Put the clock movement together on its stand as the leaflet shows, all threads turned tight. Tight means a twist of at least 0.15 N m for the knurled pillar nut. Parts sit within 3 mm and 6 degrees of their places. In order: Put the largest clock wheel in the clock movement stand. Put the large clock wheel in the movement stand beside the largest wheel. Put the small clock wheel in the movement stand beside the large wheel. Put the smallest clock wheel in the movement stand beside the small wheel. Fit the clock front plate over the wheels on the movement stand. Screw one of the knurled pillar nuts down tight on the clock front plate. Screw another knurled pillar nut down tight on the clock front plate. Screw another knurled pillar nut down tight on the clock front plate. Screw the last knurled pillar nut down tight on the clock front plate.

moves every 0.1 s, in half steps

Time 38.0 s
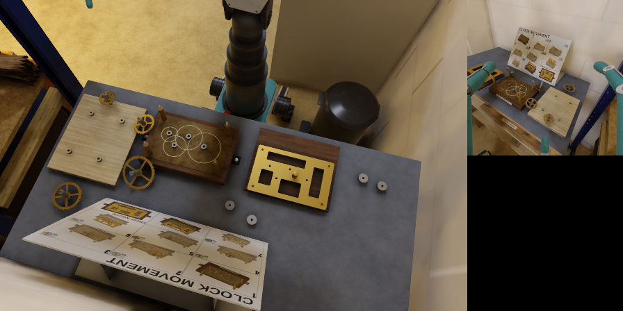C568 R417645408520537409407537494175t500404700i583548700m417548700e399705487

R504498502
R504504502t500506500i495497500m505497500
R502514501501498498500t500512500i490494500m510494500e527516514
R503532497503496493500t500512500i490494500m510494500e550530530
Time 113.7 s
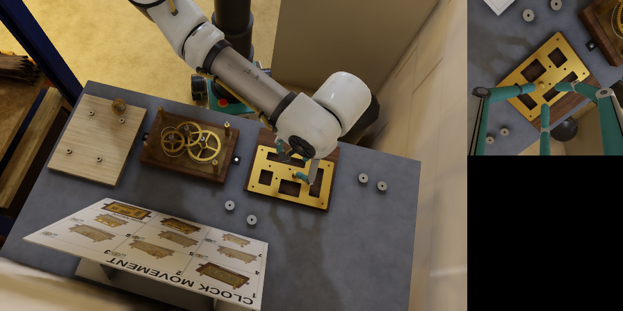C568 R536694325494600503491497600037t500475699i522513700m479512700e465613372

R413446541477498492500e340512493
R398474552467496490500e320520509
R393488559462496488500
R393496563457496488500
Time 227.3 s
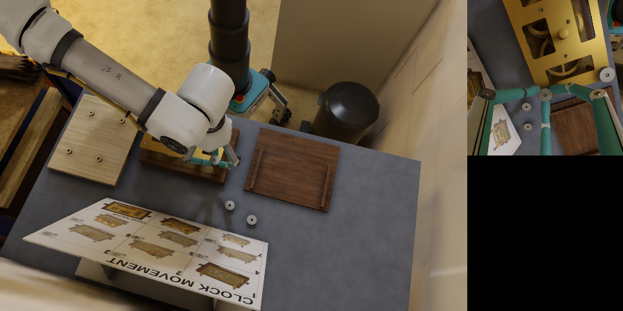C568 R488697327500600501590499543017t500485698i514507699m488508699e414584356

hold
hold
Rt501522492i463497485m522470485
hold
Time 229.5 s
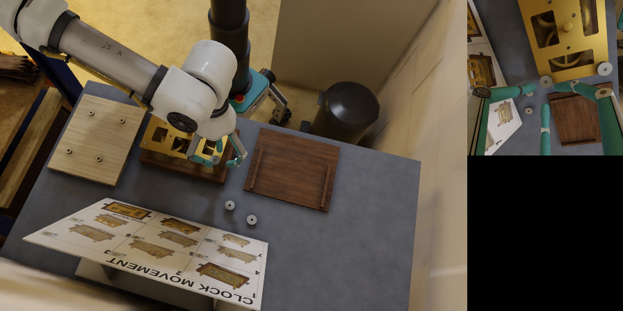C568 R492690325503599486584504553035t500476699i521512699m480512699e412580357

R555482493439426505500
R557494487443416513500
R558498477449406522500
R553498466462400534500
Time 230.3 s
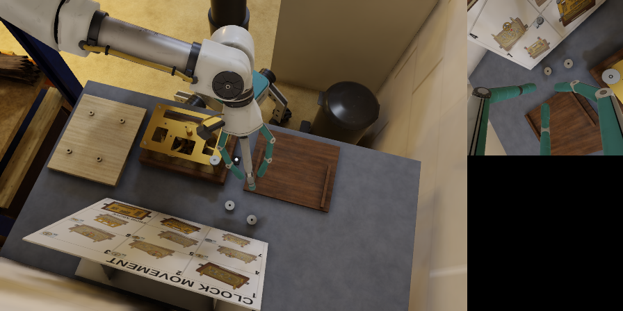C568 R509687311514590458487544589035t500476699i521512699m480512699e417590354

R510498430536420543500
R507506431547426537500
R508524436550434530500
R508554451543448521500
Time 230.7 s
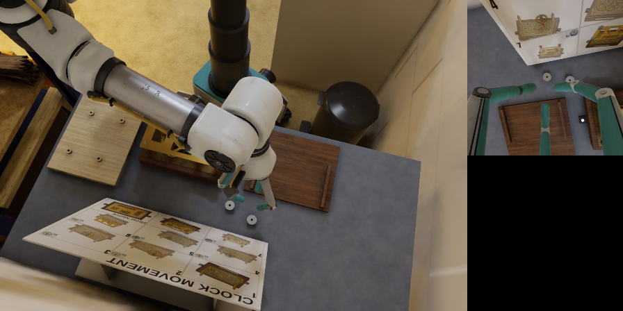C568 R510689300504599486442514580035t500476699i521512699m480512699e428604350

R505578467531466513500
R500588485517482507500
R498580495
R497560501
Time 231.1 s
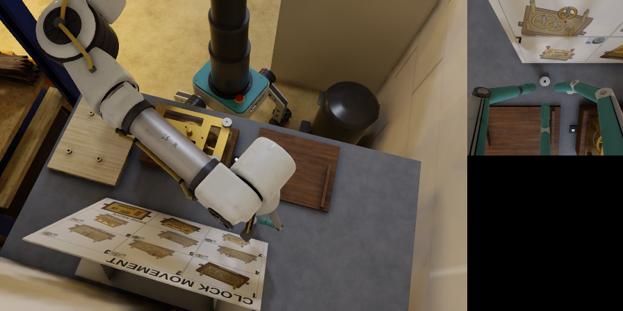C568 R511702297500600501430499571035t500476699i521512699m480512699e439615348

R498536504
hold
hold
hold
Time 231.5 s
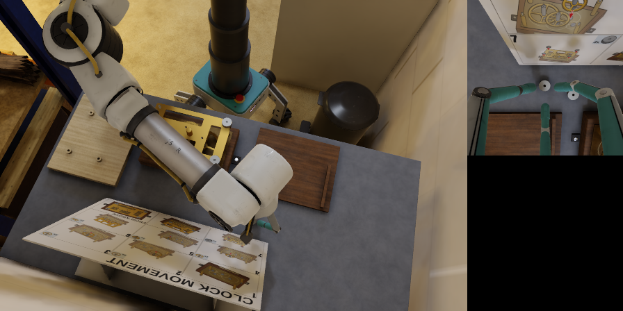C568 R511709297500600500429499571035t500476699i521512699m480512699e440617348

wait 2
R501504503
R501512503
R501524503
R499532502
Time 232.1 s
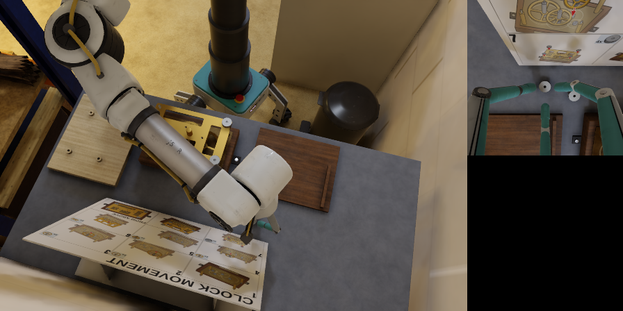C568 R511711296500600500430499571035t500476699i521512699m480512699e441618349

R499536502
R499536502
R499530502498500499500
R501526503t500502500i498499500m502499500
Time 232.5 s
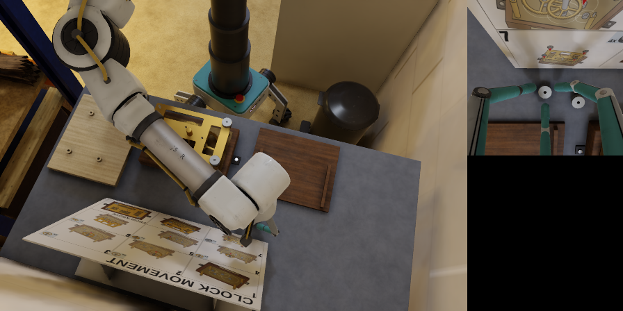C568 R511717296500600500430499571035t500476699i521512699m480512699e442621349

R500518504t500504500i496498500m504498500
R500510504t500504500
Rt500504500i496498500m504498500
R499500502t500504500i496498500m504497500
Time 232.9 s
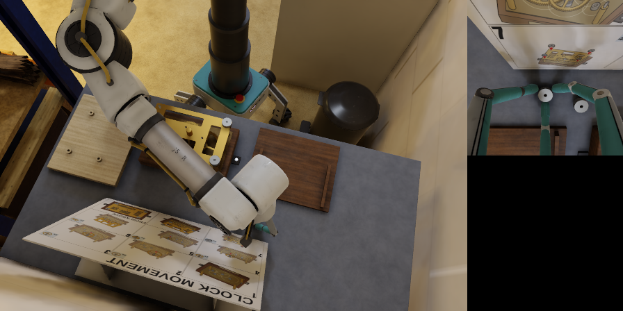C568 R511720296500600500429500571026t500481699i517510699m484510699e443622349

Rt500504500i496498500
Rt500504500i496498500m504497500
Rt500502499i497498499m503498499
Rt500506498i492495497m509495497
Rt500510496i486491494m515491494
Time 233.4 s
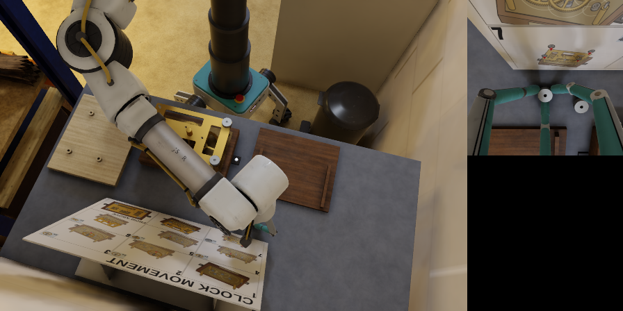C568 R511720296500600500430500571020t500483699i515508699m486508700e443622349

Rt500512496i485491494m516491494
Rt500507498i490495496m510494496
R498496506i489495496
hold
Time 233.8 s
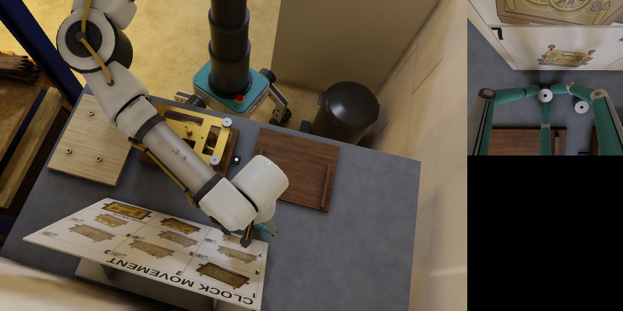C568 R511720296500600500429500571019t500484699i514508699m487508699e443622350

hold
hold
hold
R501480503
R501460503
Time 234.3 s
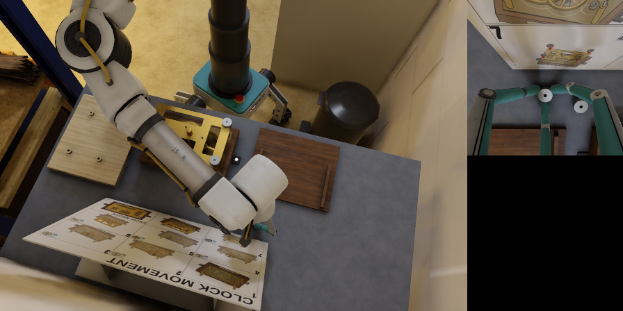C568 R511720297500600500429500571019t500484699i514508699m487508699e442622350

R501424503
R500396504
R496374505
R490370509500496500500
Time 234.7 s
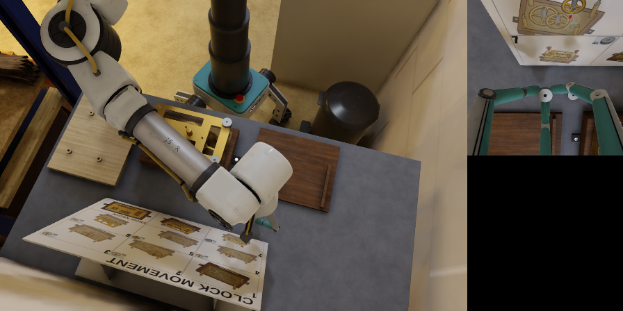C568 R511705296500600499429500571019t500484699i514508699m487508699e439615348

R465386526502482501500
R437412545502464501500
R416446560502438501500i489496497m509493497
R409470566500418500500t500508498i488496496m510492496
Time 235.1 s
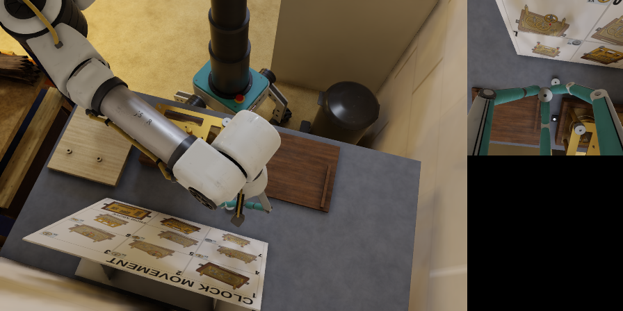C568 R504690301500600500421500561019t500484699i514508699m487508699e427603350

R413486563500402500500t500507498i489496496m509493496
R420494561502396501500i489494496m511493495
R426496558502390501500t500509497i488493496m513493495
R432496558502386501500t500510496i487492495m515492494
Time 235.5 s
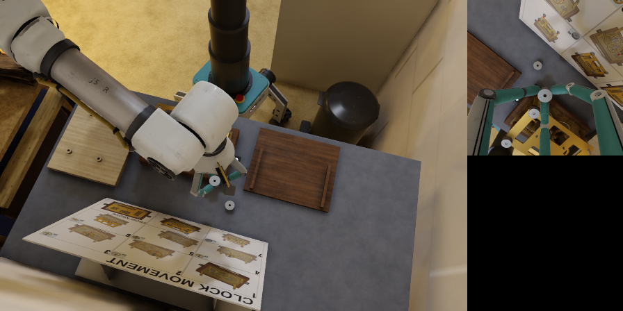C568 R488688312500600499400500501019t500484699i513508699m486508699e415585355

R436496558502384501500t500511496i486492494m515491494
R439496561502382501500
R443498563502382501500t500510497
R445496563502382501500
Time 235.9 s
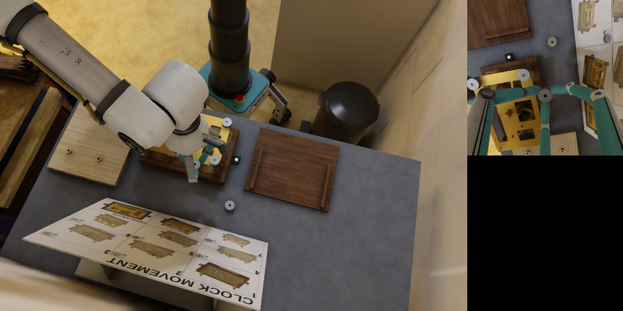C568 R477688322500600499422499437018t500485698i514508699m486508699e410570361

R449496565502382501500e479444534
R451496568500382500500e477450538
R454498574501384498500
R454498578502386501500
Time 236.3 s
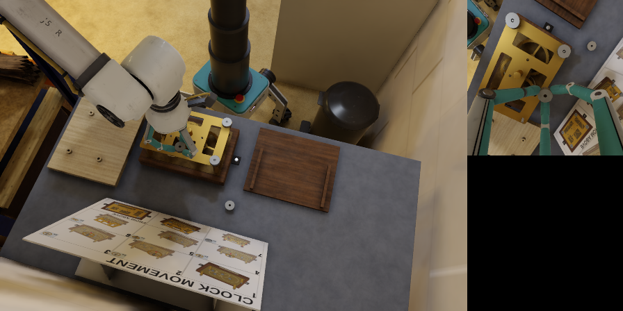C568 R469688331500600499473499404018t500485698i514508699m486508699e406560367

R456498583502388501500
R458498589502390501500
R457500597502396501500
R457500601500408500500
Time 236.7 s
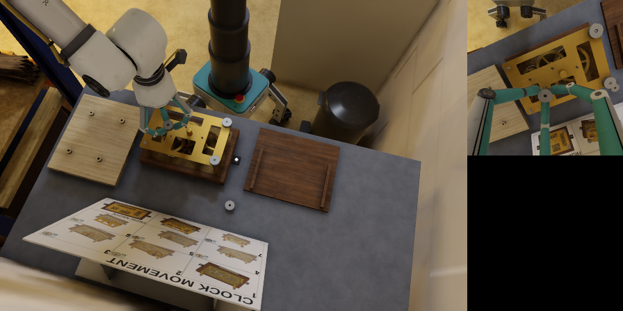C568 R461688347500600500544500410018t500485698i514508699m486508699e403551374

R459504598500430500500
R463508587500452500500
R473514563502472501500t500506499i490495497m511494496
R485514539
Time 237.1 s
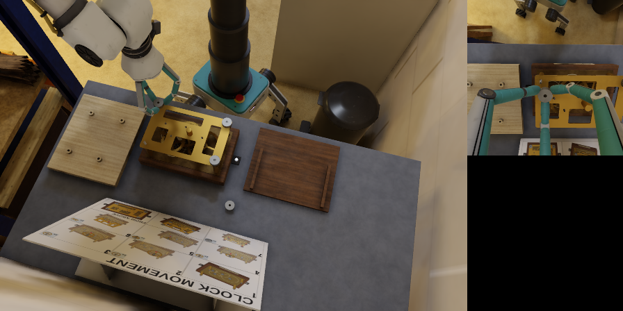C568 R454689360501600500571499429018t500485698i514508699m486508699e402545379

R494510519
Rt500507498i490496497m510494496
hold
hold
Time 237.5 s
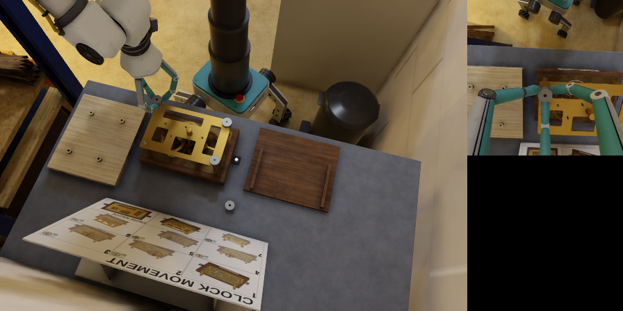C568 R453691364500600500573500432019t500484699i514508699m486508699e402545379

hold
hold
R504500502
hold
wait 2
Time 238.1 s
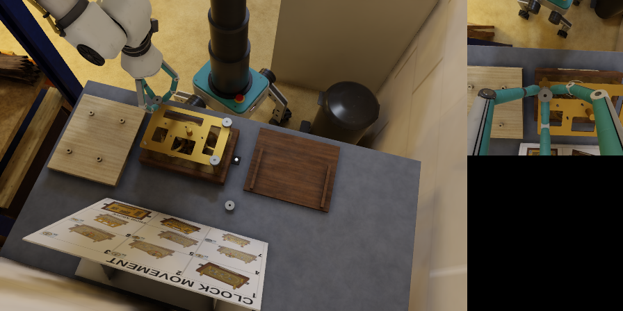C568 R453691364500600501573500432019t500484699i514508699m486508699e402546378

R503502503
R503506503497500501500
R503512503
R502516505
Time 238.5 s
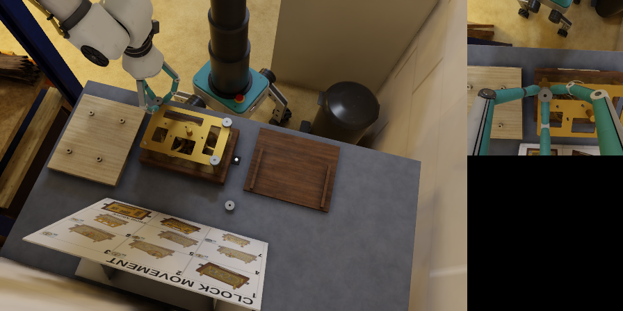C568 R453692364500600500573500432019t500484699i514508699m486508699e403547378

R502518505
R502518505
R503516503
R501514503
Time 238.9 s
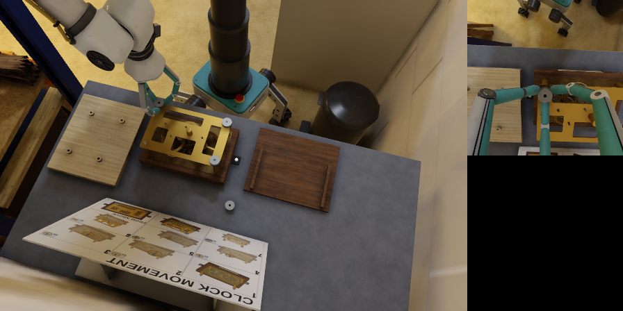C568 R453695364500600499573500432019t500484699i513508699m486508699e403549375

R501512503t500508497i489494496m512493496
Rt500509497i488493495m513493495
R503502503t500510497i487492495m514492495
Rm515492495
Rt500508498i490494497m512493496
Ri491494497m512494496
Rt500509497i489493496m514493495
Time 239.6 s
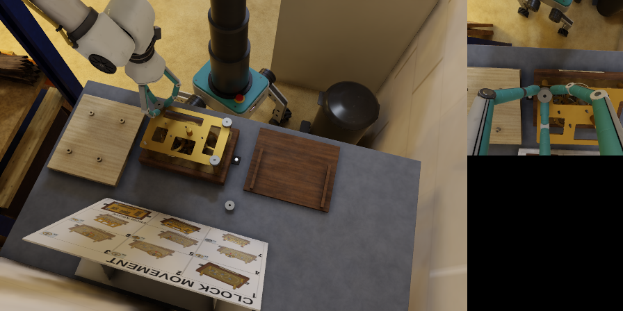C568 R453697364500600500573500432019t500484699i513508699m486508699e403551374

R503500503500508500500t500511496i487492495m516492494
R503500503500544500500
R503500503500586500500t500511497e487512505
R503498503500618500500m515491494
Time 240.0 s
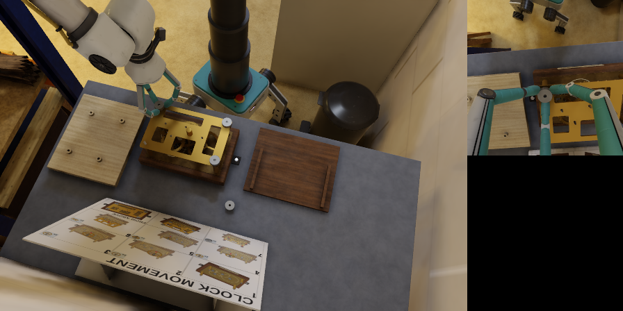C568 R453697364500600500558500418018t500485698i513507699m487509699e403551375

R503498503500632500500
R503500503500636500500
R503500503500636500500e486514507
R503498503500634500500
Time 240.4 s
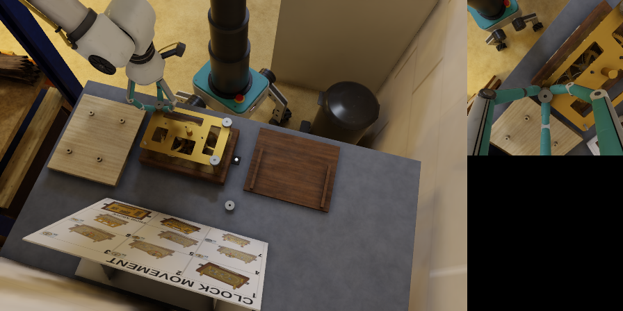C568 R453697364499600500483500401018t500485698i514508699m487509699e400553376

R503498503498634499500t500510497i485493495m515489494
R503498503498634499500
R503500503500636500500t500507498i487494496m512490496
R503500503500636500500t500509498i485493495m513489495e486512507
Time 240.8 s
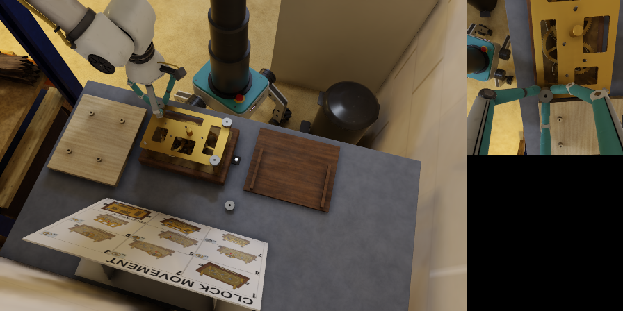C568 R453697364500600500418500442018t500485698i514508699m487509699e399555377

R503500503500636500500t500509497i484492494m514489494
R503498503500634500500
R502500505500634500500
R503498503500636500500e487512510
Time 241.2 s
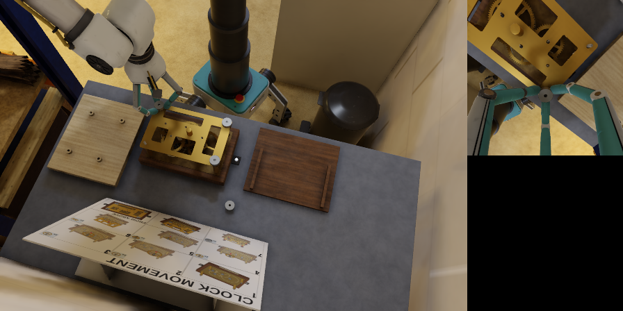C568 R453697364500600501402500518018t500485698i514508699m487508699e397557378

R503498503500636500500
R503498503500636500500
R502500505500634500500
R503498503500634500500e487514510
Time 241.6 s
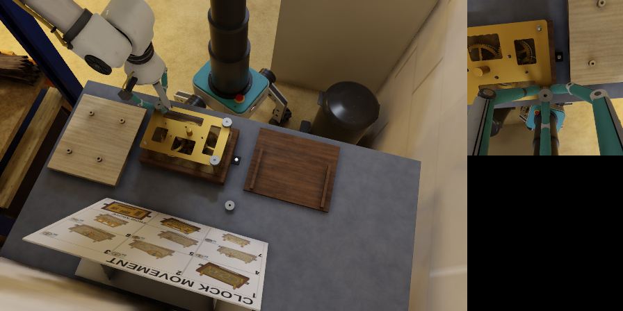C568 R453697364500600501444500583018t500484698i514508699m488508698e395558380

R503498503500634500500
R503498503500636500500i483494494m512490495
R502500505500636500500
R503498503500636500500t500509497i486496495m510491496e490514509
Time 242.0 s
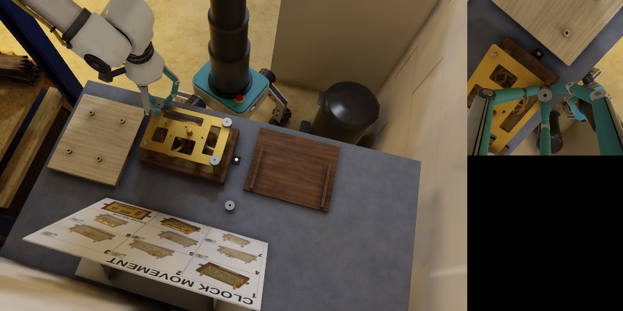C568 R453697364500600500520500598018t500484699i514507699m487507698e393560381

R503498503500634500500t500508498i488497496m508493497
R503498503500634500500t500510497i487496496m510492496
R503498503500634500500t500511497i486495495m512492495
R503498503500636500500t500512497i486494495m514491495e490516509
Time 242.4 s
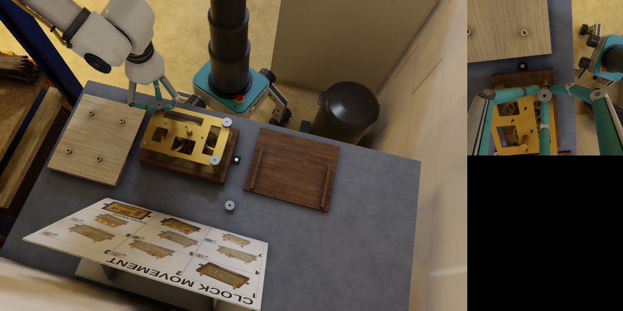C568 R453697364500600500584500554018t500483699i513508699m486507699e392562383

R503498503500628500500t500509497i489495496m511494496
R502498505500594500500t500503499i496499499m503498499
R503498503500546500500t500499500i501500500m499500500
R503500503500476500500t500498500i501501500m499500500
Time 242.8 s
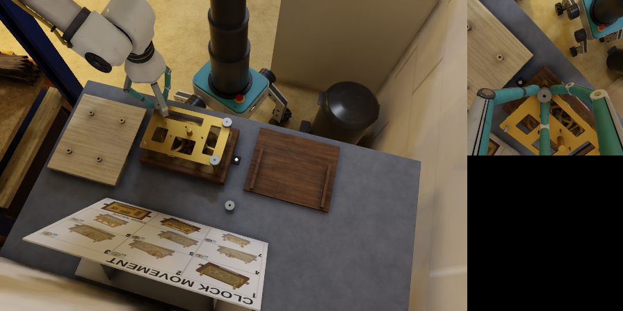C568 R453697364500600500600500498020t500483699i513508699m485508699e390564384

R501498503500418500500t500498500i502501500m499500500
R501498503500378500500t500498500i502502500m499501500e507490494
R502498501500364500500
R502498501500362500500i502501500m498502500
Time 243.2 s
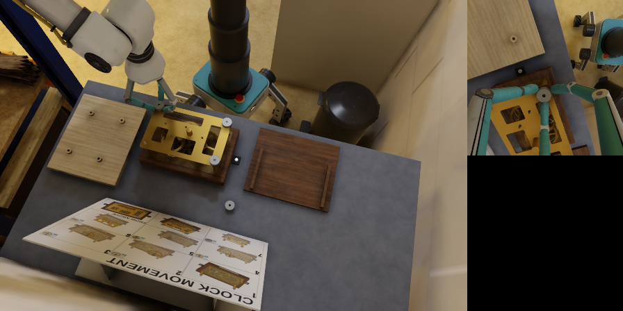C568 R453697364500600500585500553025t500480699i516509699m483508699e391562383

R501498503500360500500i502501500
R501498503500360500500t500499500i502501500m498502500e509490493
R501498503500360500500
R501498503500360500500i501501500
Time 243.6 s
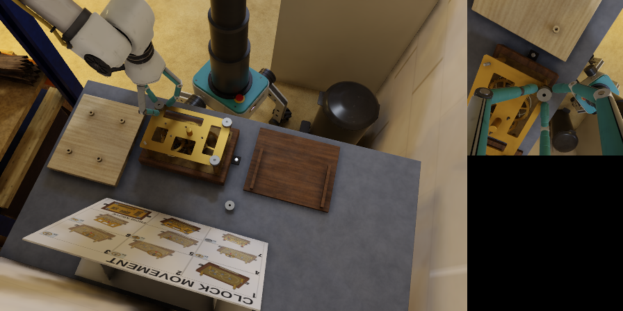C568 R453697364500600501529499596029t500479699i518510699m481510699e393560381

R502498501498360499500i501501500
R503498503498360499500i501500500e510490491
R503498503500362500500i501500500
R503498503500362500500
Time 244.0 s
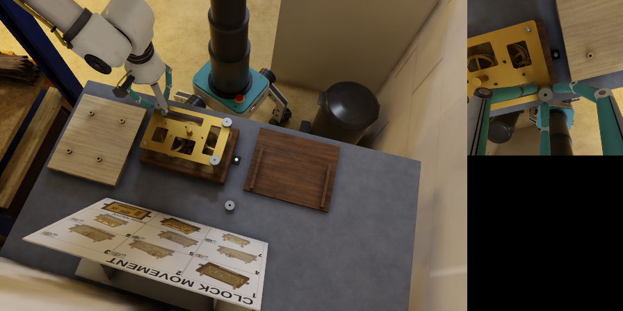C568 R453697364501600501441500581030t500479699i519511699m481511699e395558380

R501500503499360502500e508494491
R502498501500360500500
R501498503500360500500
R501498503500362500500
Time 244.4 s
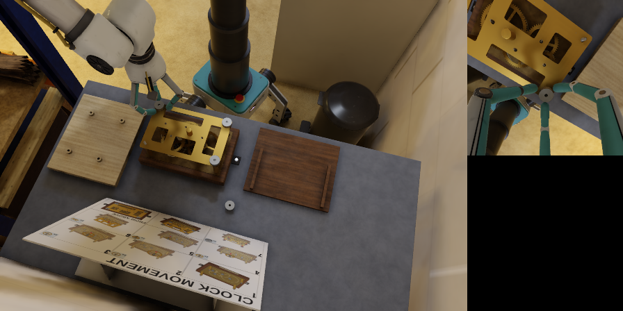C568 R453697364500600501401500512030t500479699i519511699m481511699e397557378

R501498503500360500500e509492493
R503498503500360500500
R503498503500360500500
R501498503500360500500
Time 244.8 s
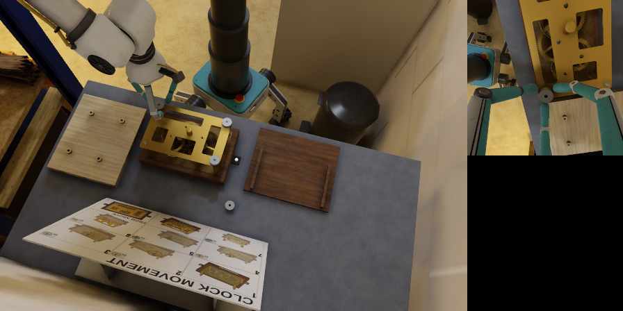C568 R453697364500600500424500435030t500479699i519511699m481511699e399555377

R501498503500360500500
R501498503500360500500e509492493
R501498503500362500500
R501498503500362500500
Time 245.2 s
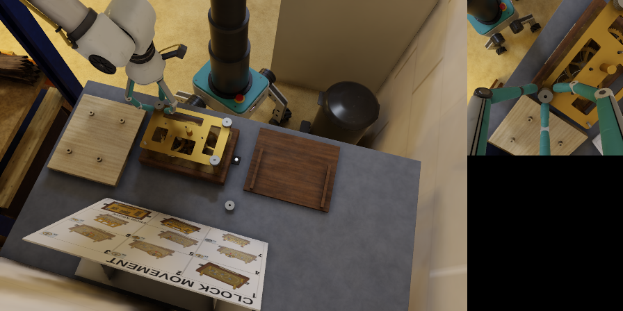C568 R453697364499600500496500400030t500479699i519511699m481511699e401553376

R501498503500362500500t500501500i499500500m502499500
R503498503500360500500t500504500i497498500m504498500e509492493
R503498503500368500500
R503498503500406500500t500504501i497498501m504498501
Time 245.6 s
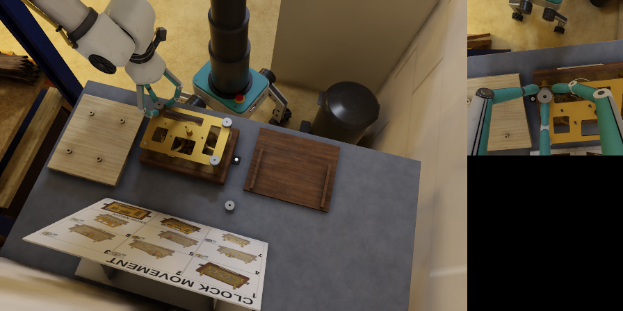C568 R453697364500600500562500422026t500481699i517510699m483509699e403551375

R501500503500450500500t500504501i497498501m504498500
Rt500499500i497498501m500501500
Ri495498500
Ri495497499
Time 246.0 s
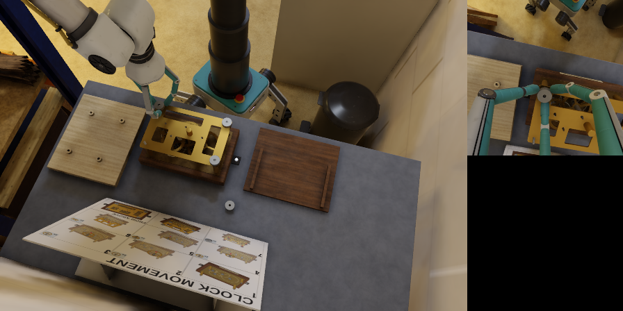C568 R453697364500600500584500445022t500482700i514508700m484509700e403551374

R501498503500508500500t500502500i498499499m503498499
R501498503500546500500t500507498i493496497m508495497
R501498503500590500500m509495497
R500498504500622500500t500507498i490495496m509494497
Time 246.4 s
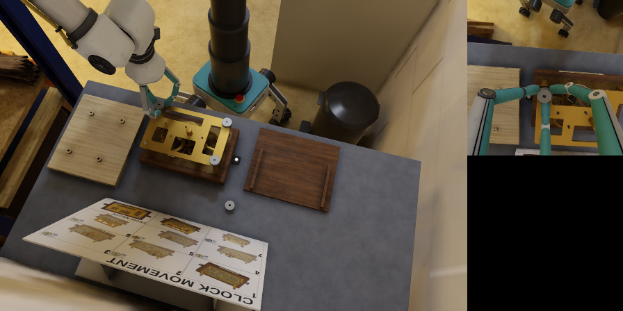C568 R453697364500600500575500434020t500483699i513507700m486509699e403551374

R501498503500634500500t500507498i488495496m509493497e485514509
R501498503500638500500t500508498i487494496m510492497
R500498504500640500500
R500498504500640500500m510492496
